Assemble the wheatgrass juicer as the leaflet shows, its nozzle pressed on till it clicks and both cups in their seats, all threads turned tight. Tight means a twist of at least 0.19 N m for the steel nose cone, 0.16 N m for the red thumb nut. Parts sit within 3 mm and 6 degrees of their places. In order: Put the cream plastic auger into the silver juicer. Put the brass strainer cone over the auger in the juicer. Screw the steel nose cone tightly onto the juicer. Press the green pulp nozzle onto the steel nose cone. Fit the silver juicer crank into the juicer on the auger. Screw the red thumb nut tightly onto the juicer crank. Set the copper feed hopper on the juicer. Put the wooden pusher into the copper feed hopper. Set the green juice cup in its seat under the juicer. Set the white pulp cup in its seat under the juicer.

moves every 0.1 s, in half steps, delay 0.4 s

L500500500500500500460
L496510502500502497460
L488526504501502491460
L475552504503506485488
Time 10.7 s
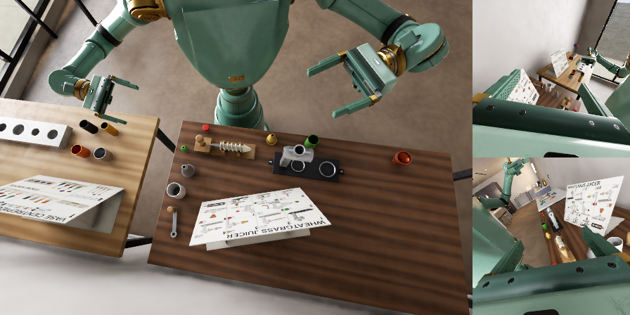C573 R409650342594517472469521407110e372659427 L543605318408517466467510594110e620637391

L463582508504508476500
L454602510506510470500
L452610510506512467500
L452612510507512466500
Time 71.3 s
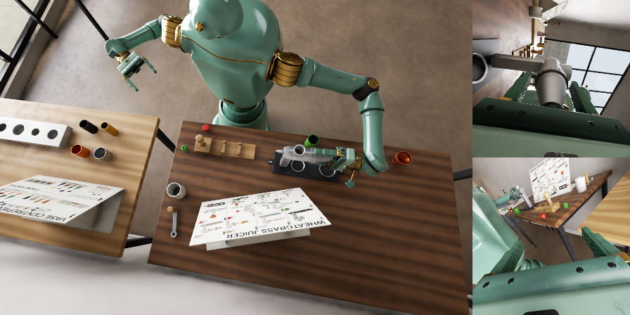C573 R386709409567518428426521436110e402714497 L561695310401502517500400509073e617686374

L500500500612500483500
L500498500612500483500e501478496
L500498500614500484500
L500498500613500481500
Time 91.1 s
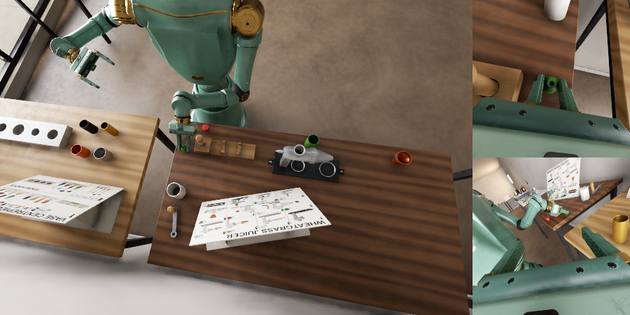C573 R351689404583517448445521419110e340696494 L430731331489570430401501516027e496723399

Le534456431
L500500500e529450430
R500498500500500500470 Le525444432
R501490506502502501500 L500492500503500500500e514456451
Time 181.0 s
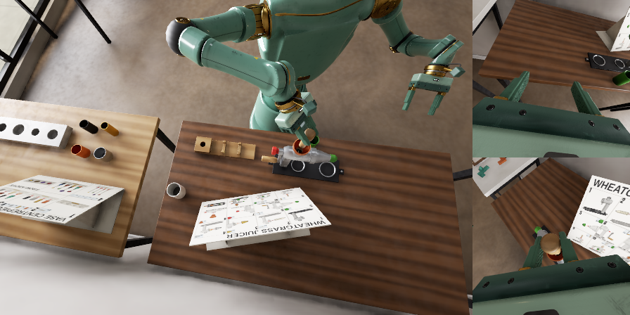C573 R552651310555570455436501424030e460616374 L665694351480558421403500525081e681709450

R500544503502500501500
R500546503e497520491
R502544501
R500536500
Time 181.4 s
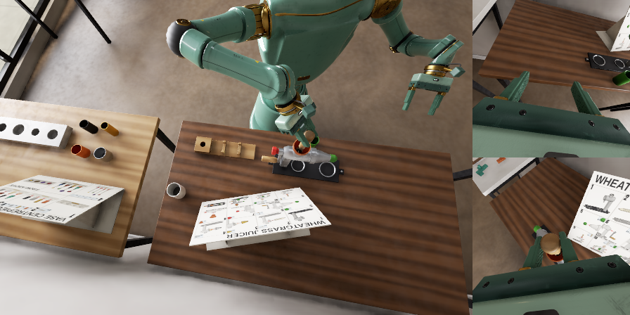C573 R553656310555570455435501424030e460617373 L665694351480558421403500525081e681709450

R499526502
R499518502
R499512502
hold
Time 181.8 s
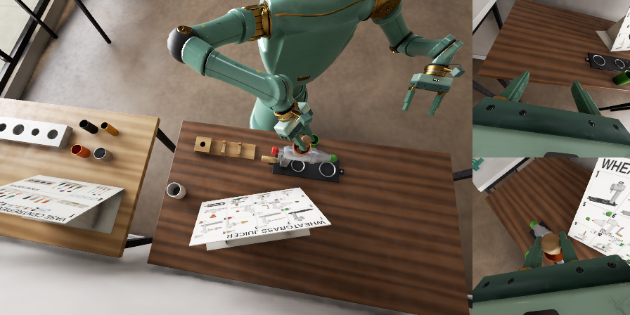C573 R553665311554571455435501424030e460620371 L665694351480558421403500525081e681709450

hold
R500500500500500500522
hold
hold
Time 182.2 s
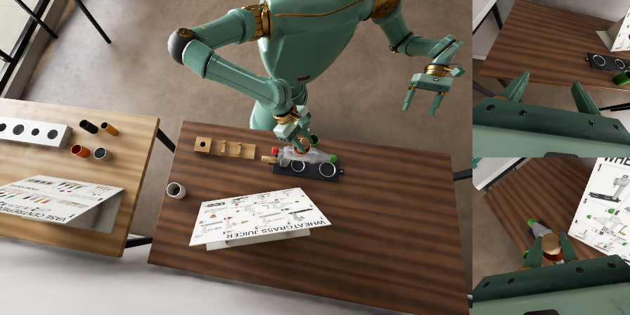C573 R553669311554571455435501424030e459622371 L665694351480558421403500525081e681709450

hold
hold
hold
R499498504497500500500
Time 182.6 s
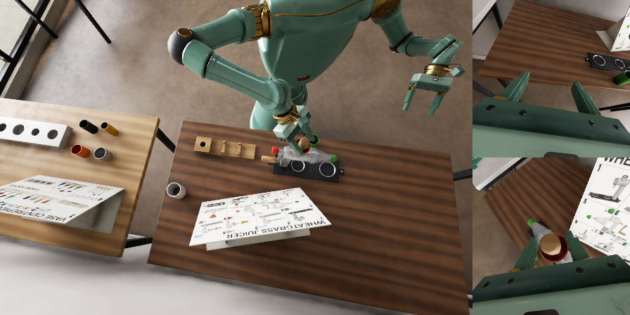C573 R553669310555571455435501424052e459622371 L665694351480558421403500525081e681709450

R500498507492500501500
R500498507489500502500
R501500506492500501500
R500498503494500501500
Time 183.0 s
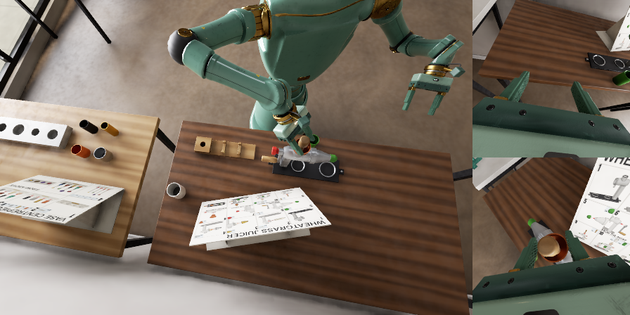C573 R553669310554571455435501424052e459622371 L665694351480558421403500525081e681709450

R500498503
hold
R499500502500500500460
R500500500500500500460
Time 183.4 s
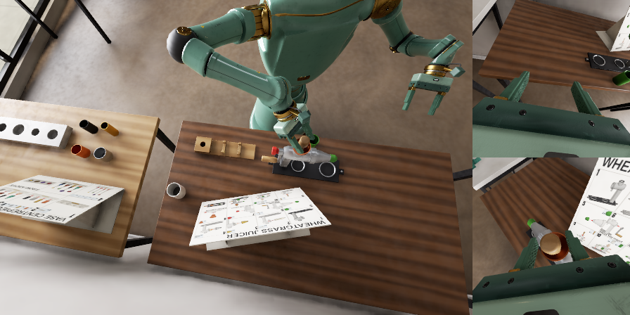C573 R553669312554568450435495424052e459621372 L665694351480558421403500525081e681709450

R500500500500500500462
hold
hold
hold
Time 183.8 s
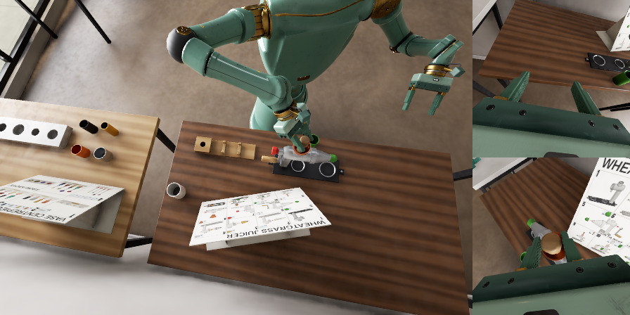C573 R553669312554568450435495424031e459621372 L665694351480558421403500525081e681709450

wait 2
R498498499503500500500
R498496499508500499500
R498496496511500498500
R498500496512500496500
R498502499
R500504500
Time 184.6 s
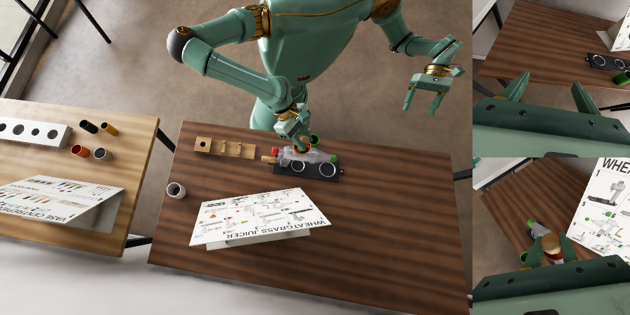C573 R553669312554568451435495424030e459621372 L665694351480558421403500525081e681709450

hold
hold
R499502502500500500522
R499500502
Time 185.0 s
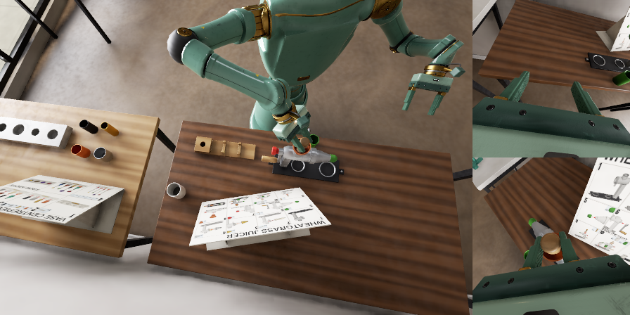C573 R552669311555571456435502424030e459622371 L665694351480558421403500525081e681709450

hold
R500498500
hold
hold
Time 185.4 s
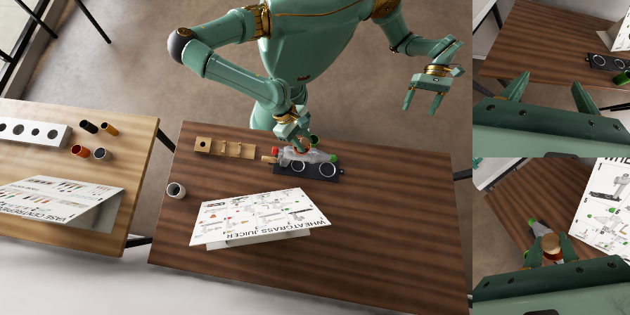C573 R552669311555571455435502424048e459622371 L665694351480558421403500525081e681709450

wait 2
R489486509 L484504499499504502493
R475470519 L463510496496508502500
R449450528496504495500 L431520494493516503500e467528492
R427440532491506489500 L405528493492524504500e452538489
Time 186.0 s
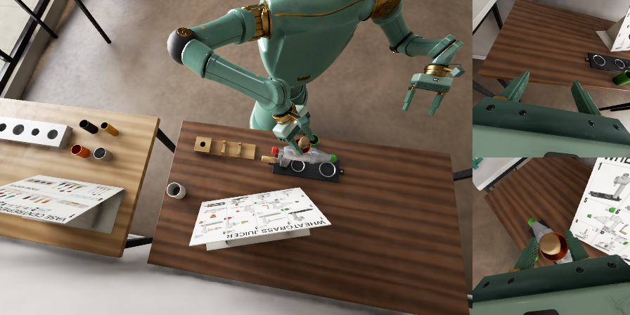C573 R552669311555571455435502424052e459622371 L665694351480558421403500525081e681709450

R404440526481510482500 L388532490492528504500e444542486
R393446518476514476500 L385534490491528506500e439540487
R389452513472516473500 L383536489491528506500e436540487
R394454509474516475528 L385536490491528506500e454526490
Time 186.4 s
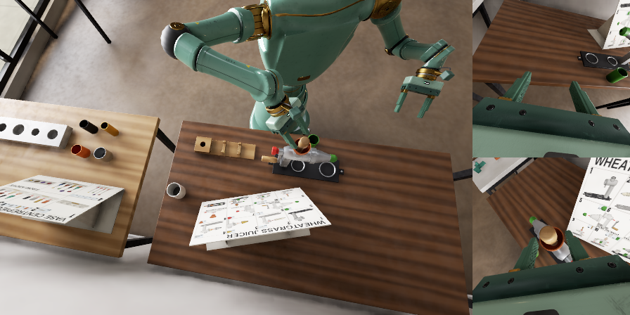C573 R543660316556567452434502425052e449624381 L652698349470554422407499536074e675714448

R417464508479512481500 L386532489491530506500e535478495
R445476506486508485500 L388532490492530509500e599434484
R474488502493504493500 L392536493492528509500e603422460
L393538496493528507500e572434435
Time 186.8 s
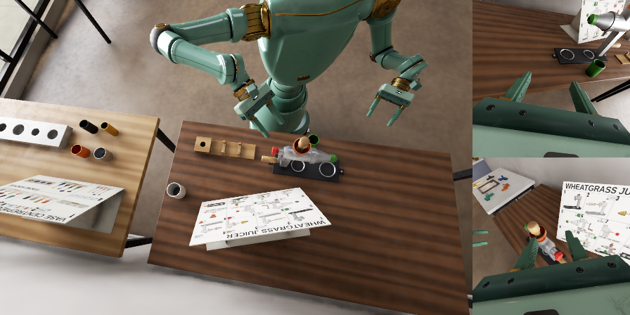C573 R520649319561546435426501432067e434645400 L627706347452548426416499554074e663722445

L391536495491528506500e543446420
L399534495491526506500e522456416
L423526498494520505500e509468431
L452516498496514502500e503478451
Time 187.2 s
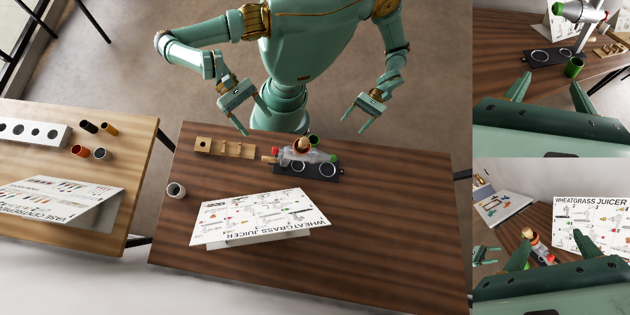C573 R512646319561537430424502435080e432654406 L602713345435541436429499571074e680709437

R500498503 L478508500499508502500e501486474
L493502500e502492490
hold
hold
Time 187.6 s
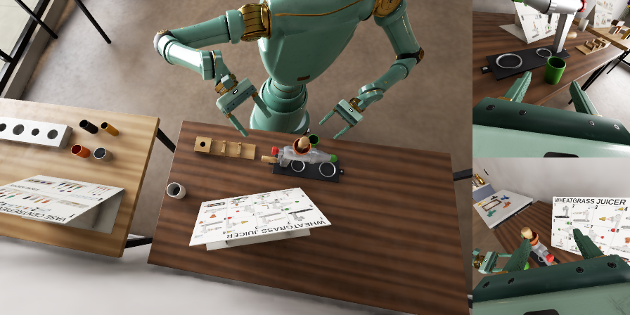C573 R512646319561537430424502435080e432654406 L586718345426536443440501580074e682704425

L490504493e495500487
L475510483e485502473
L457518470e470506455
L449524462e462506447
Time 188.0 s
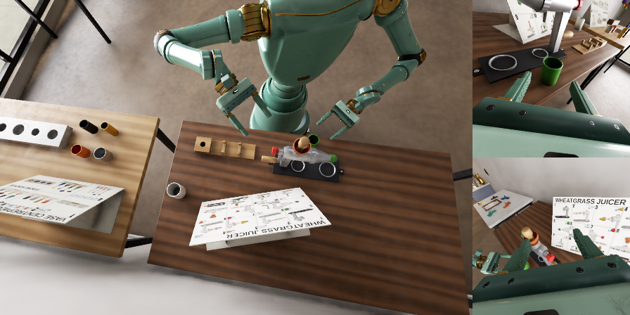C573 R512646320561537430424502435080e432654406 L584719344424535445442501581074e682702421

L452522464e462504449
L461516473e470500459
L474510482e478498472
L484506489e487498484
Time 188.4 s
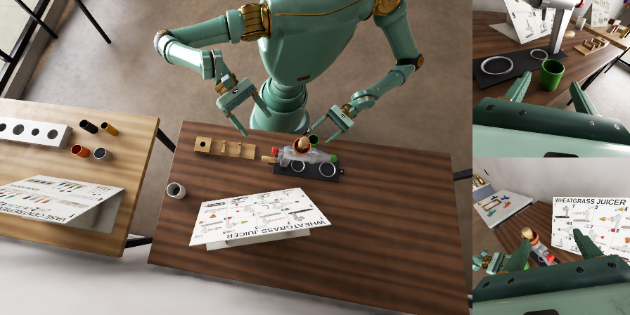C573 R512646320561537430424502435080e432654406 L576723339424535445442501581074e676703413

Le494498491
hold
hold
L500500500500500500460
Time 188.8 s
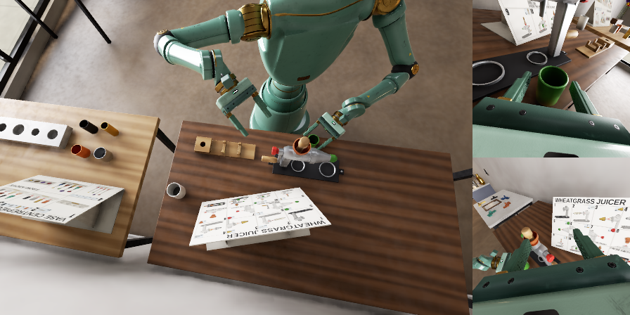C573 R512646319561537430424502435080e432654406 L570725334424535445442501581074e672703407

L499500502500500500460
L499498502500500500460
L500498500500500500490
L500498500500500500490
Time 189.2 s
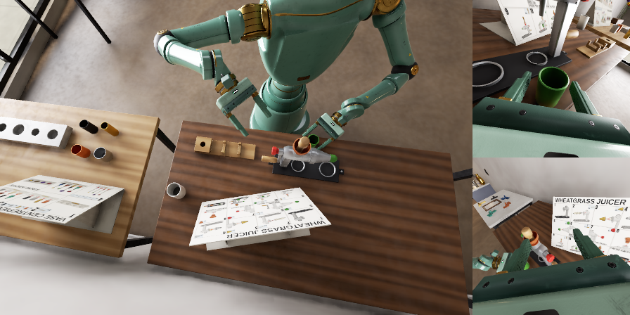C573 R512646320561537430424502435080e432654406 L570726334424535445442501581068e671703406

L500500500500500500490
hold
hold
hold
L500486503
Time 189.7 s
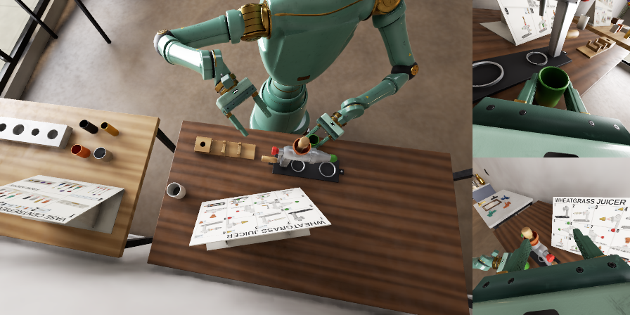C573 R512646320561537430424502435080e432654406 L570726334424536445442501581047e671703406

L499474502
L496460495500494500500e497494491
L489456488500484500500e479514495
L479468474498468499500
L473486462497452500500
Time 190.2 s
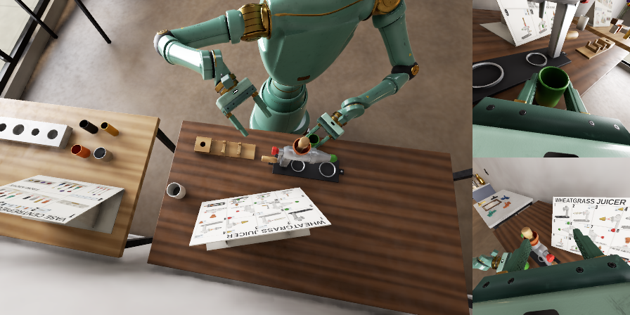C573 R512646319561537430424502435080e432654406 L570724334424535445442501581047e671703406

L471500451499444502500
L471506448500446500500
L471506448500458500500
L473506447500474500500
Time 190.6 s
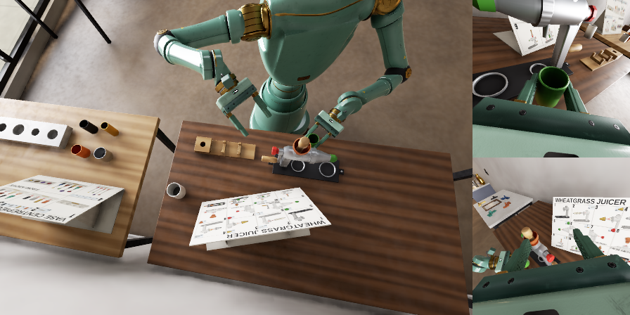C573 R512646320561537430424502435080e432654406 L566717329437535430426502568047e660711406

L474506446500488500500
L477506450
L481502460
L488502475
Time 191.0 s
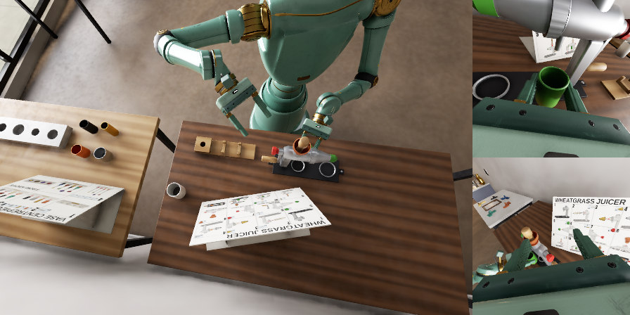C573 R512646320561537430424502435080e432654406 L560717317460534415410501543047e637719407

L494500488
hold
hold
hold
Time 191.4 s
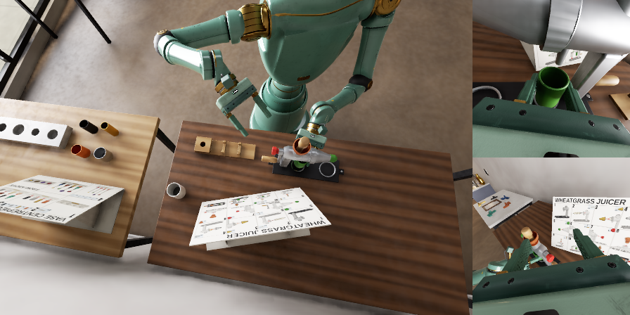C573 R512646319561537430424502435080e432654406 L556718309462534414409502541047e631716402

L502508501
L500516500e496506509
L499518502
L499516502
L499514502
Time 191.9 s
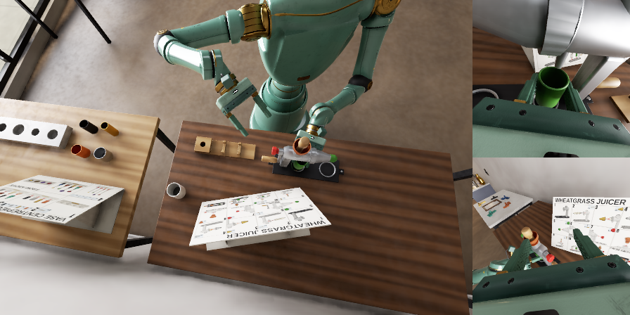C573 R512646320561537430424502435080e432654406 L555719308462534414409502542047e631716401

L500512500
hold
hold
hold
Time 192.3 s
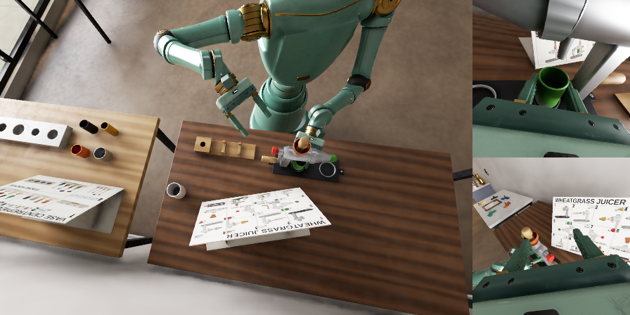C573 R512646320561537430424502435080e432654406 L555722308461534414409502542047e630717403

L502502501500500500513
hold
L502500501
hold
hold
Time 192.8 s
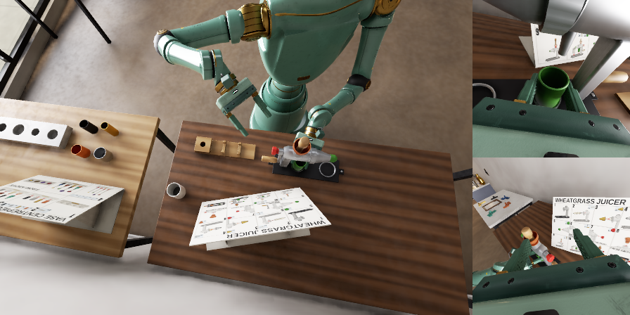C573 R512646320561537430424502435080e432654406 L555723308461534414409502542047e630717403

hold
hold
hold
R488510496500502500504 L506492516
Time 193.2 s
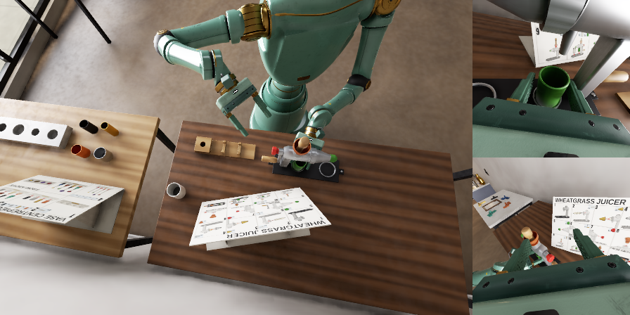C573 R512646320561537430424502435080e432654406 L555723308461534414409502542060e630717403

R470522491502506501500 L516486536
R444542486503512502500 L534476560
R426558480505516503500 L551468574501500498500
R414568477506518502500 L573466570504498498500e561516549
R409572473508518503500e499534536 L593468555506496499500
R406574471508520503500 L608470541507494497500
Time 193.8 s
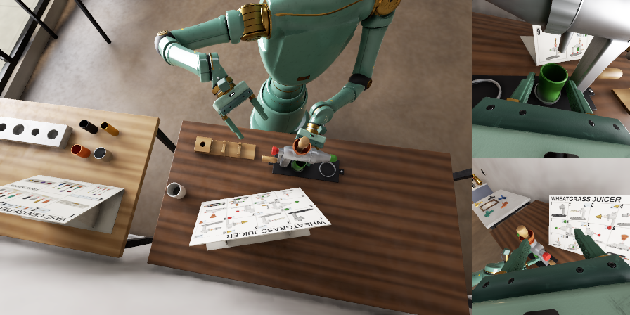C573 R506651317557538428421502438084e432658409 L559720315461534414409502542060e635720407

R406572474507520505500 L615472534508494496520
R406572474507520505500 L618472531508494496500
R406572474507520505500 L618472531508494499500e591466537
R406572474508520503500 L619472532509494497500e592458542
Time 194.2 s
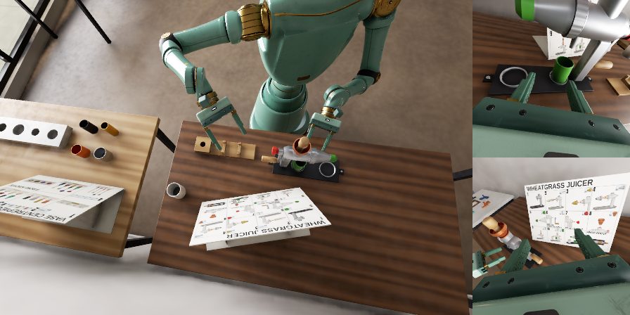C573 R487666312547543423414504449084e432667416 L577714327464538415408501539060e650721416

R406572474508520503500 L619472532508494496500e596446545
R405572475507520505500 L619470532508494496500e599432550
R405572475507520505500 L619472532509494497500
R406572474507520505500 L619472532509494497500
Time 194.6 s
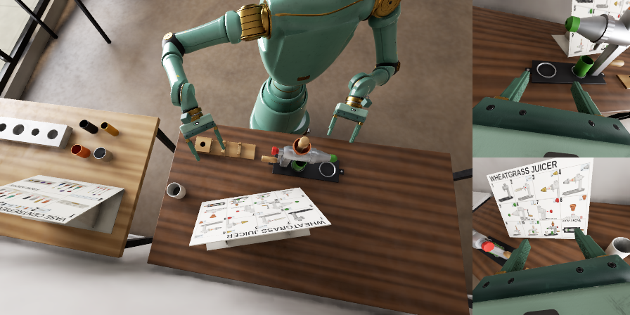C573 R469679307537547420408503460084e432670419 L599709333468543416407500536080e665716422

R406572474505520503500 L619472532509492497500
R408570475505520503500 L621472533508492496500e576372580
R416564478506518502500 L618472533507494497500e563352585
R438542484505514503500e499476470 L605474527507496497500e547330569
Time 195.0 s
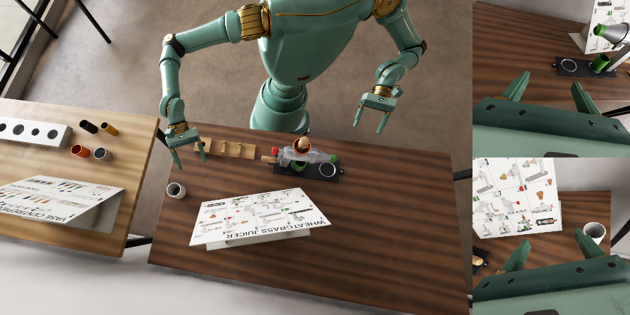C573 R450694301524552418404503474084e432671420 L624704340472549417405501532080e685702432

R459526489503510502500 L589476523507496497500
R477516491502506501500 L574480520507496497500e504304525
L558484518e486354512
R496500499 L545488512503498500500e485414511
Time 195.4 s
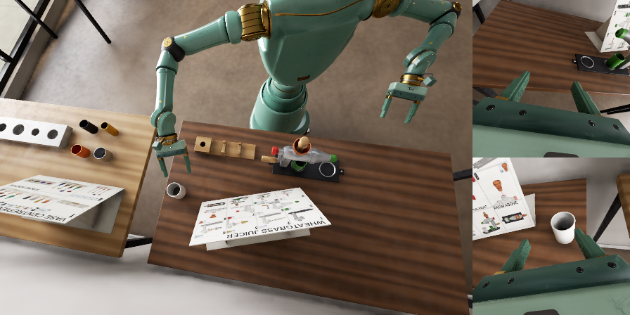C573 R430709296512556418401502487084e432668413 L651698347478555419404501527080e704666452

L524494507e491462503
hold
hold
hold
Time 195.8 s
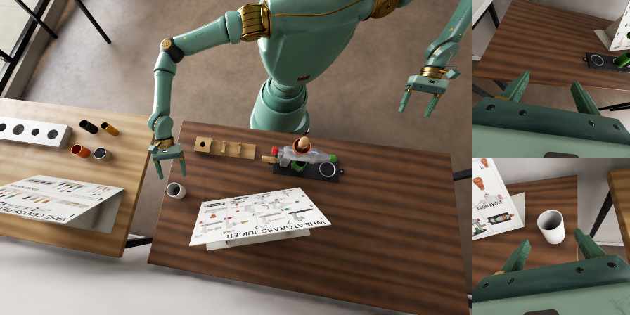C573 R427712295509556418401502490084e432666411 L664695350480557421403501526080e704639455

hold
hold
R500498500 L499500502
hold
R502498501
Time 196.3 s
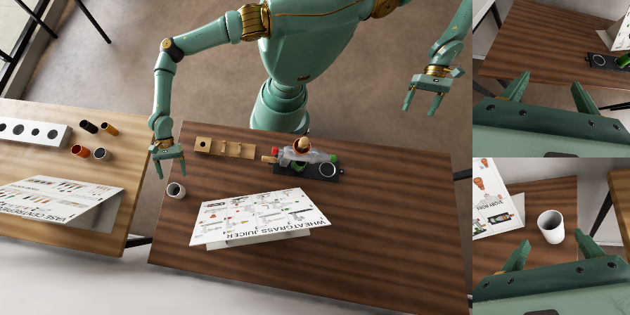C573 R427711295509556418401501490084e432666411 L665694351480558421403501525080e703634456

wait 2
R501508488
R502518477
R501520471
R498518474
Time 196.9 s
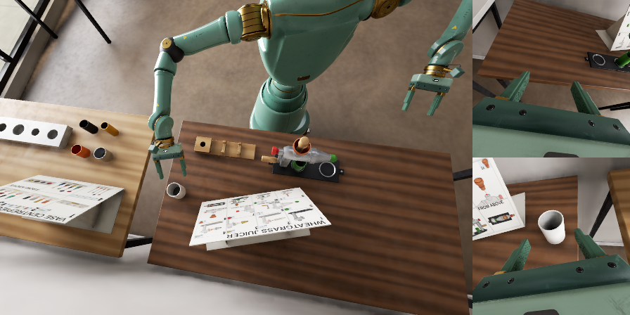C573 R427711295509556418401501490084e432666411 L665694351480558421403501525080e703634456

R499516473
R502524470
R504526463500502500500
R505526462
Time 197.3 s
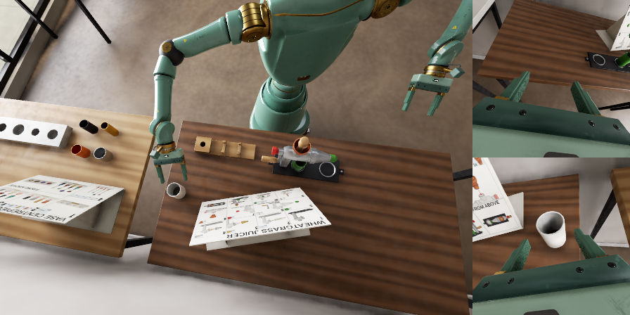C573 R426715290509556418400501491084e434665404 L665694351480558421403501525080e703634456

R504522466
R503516475
R502510487
R501504496
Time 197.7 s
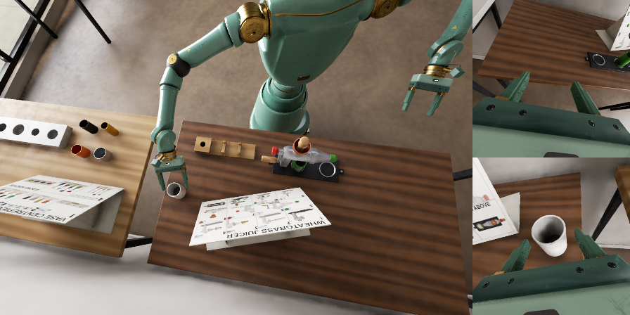C573 R426720284508556418400502491084e437674400 L665694351480558421403501525080e703634456

hold
hold
R500500500500500500460
R500498500500500500460
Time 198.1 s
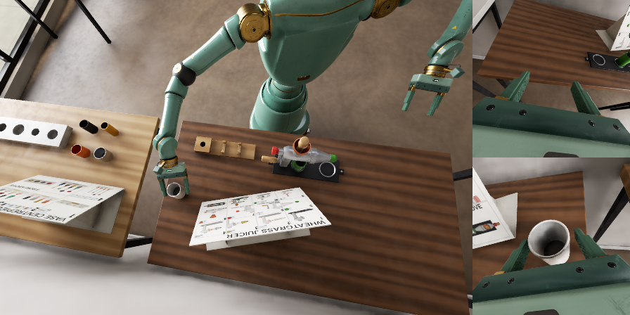C573 R427723279508556418400502491084e441680394 L665694351480558421403501525080e703634456

R500498500500500500460
R499498502500500500490
R499498502500500500490
R500498500500500500490
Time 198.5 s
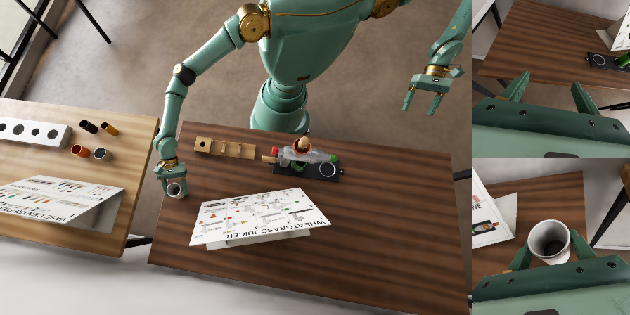C573 R427723279508556418400502492057e442680393 L665694351480558421403501525080e703634456

hold
hold
hold
hold
hold
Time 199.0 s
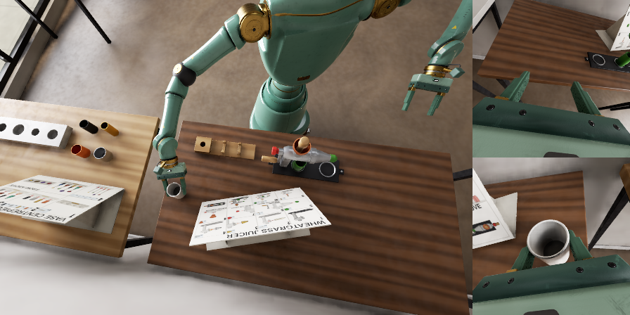C573 R427723279508557418400502491057e442680393 L665694351480558421403501525080e703634456

R499484502
R499468504497500500500
R510452517494498498500
R523448530488494496500
R534458538485492494500
R541476543483492493500
R542486544483492493500
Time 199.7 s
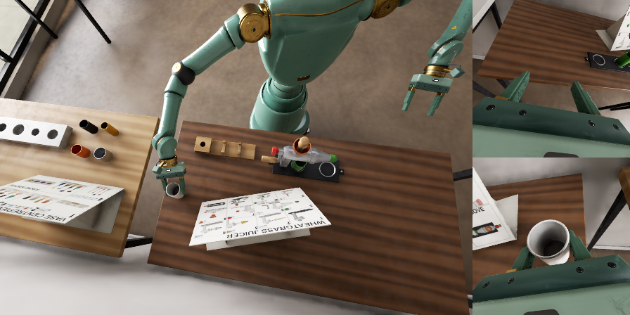C573 R427719280508555417400501492057e439676396 L665694351480558421403501525080e703634456

R545488548481490492500
R556484566475492490500
R569478587468494487500
R575476599466496486500
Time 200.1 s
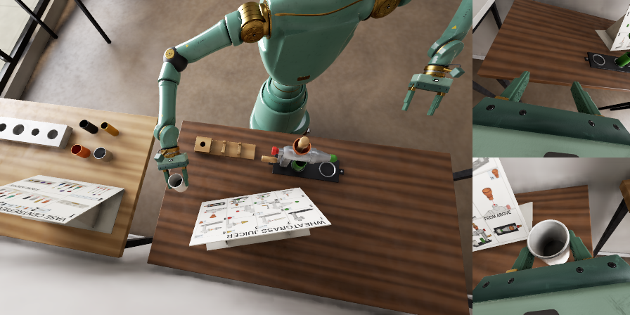C573 R433712286513547413401503487057e434669404 L665694351480558421403501525080e703634456

R579474596467500484500
R588478583470504484500
R597482570473506483500
R606484557477510484500e504492529
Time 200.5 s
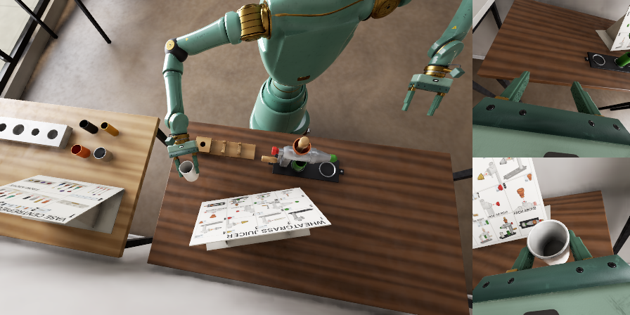C573 R448709302521528406402508480057e436682428 L665694351480558421403501525080e703634456

R611488548483512483500e496490502
R612494539490514486500e506516485
R616496532495516487500e522550476
R617496528499516487500
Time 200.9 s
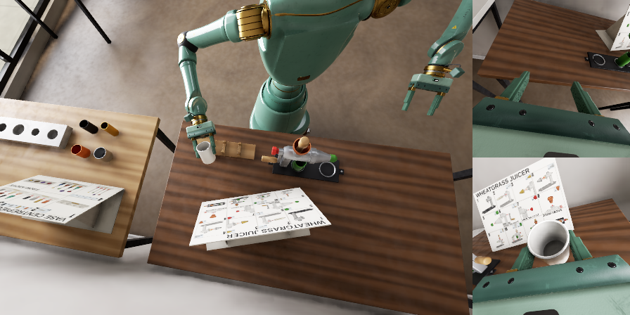C573 R464706317521509403403513481057e441688441 L665694351480558421403501525080e703634456

R617500528504514488500
R618500526508512491500
R619502525512512494500
R620504520515510496500
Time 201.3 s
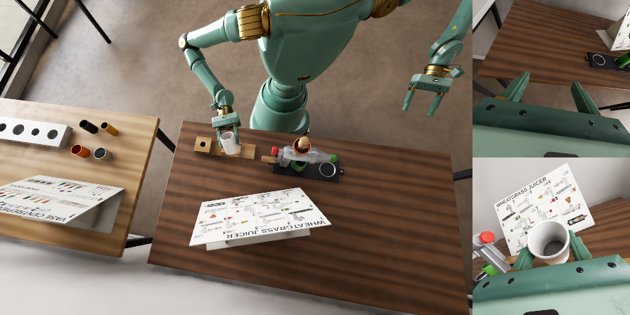C573 R490705326508499400403523492057e445696438 L665694351480558421403501525080e703634456

R621506516519508497500
R622506510524504500500
R624508504527500504500
R621512487527496507500
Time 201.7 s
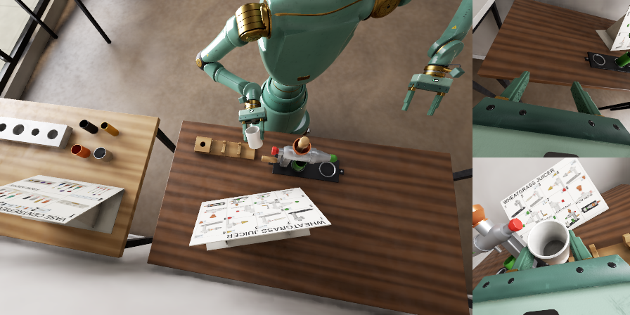C573 R512706331499505400404528502057e459712434 L665694351480558421403501525080e703634456

R617514472529492508500
R614516455529488511500
R611516448527486514500
R612518444527480517500e595478420
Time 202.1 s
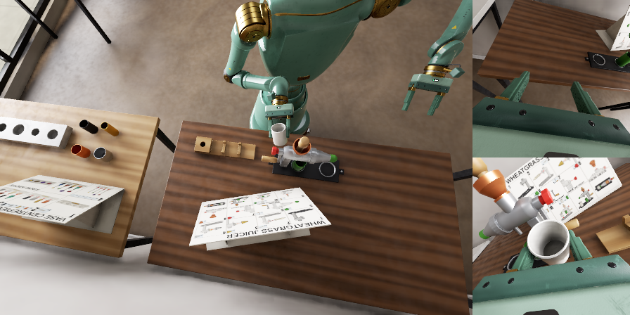C573 R542708333495524403404525511057e498730425 L665694351480558421403501525080e703634456

R609518444526476518500e571470408
R600518440522476518500e559464412
R586520440519478515500e551462426
R557522440513484509500e531466438
